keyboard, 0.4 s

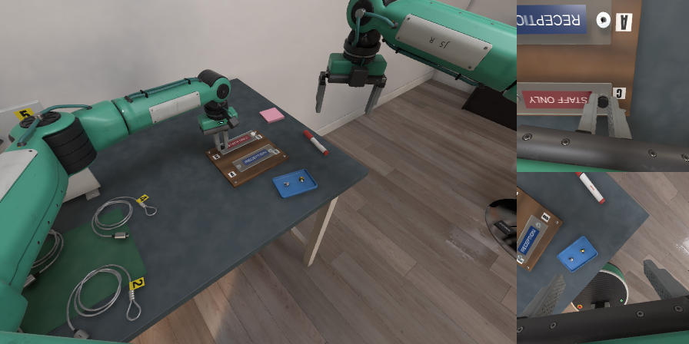R 209 330 524, 0 100 0, 100 0 -8, 110. L -120 530 615, 0 100 0, -90 0 -44, 15. Camera 1380, 0 73 68, 100 0 0

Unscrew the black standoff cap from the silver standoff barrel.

L> s1 q47 x15
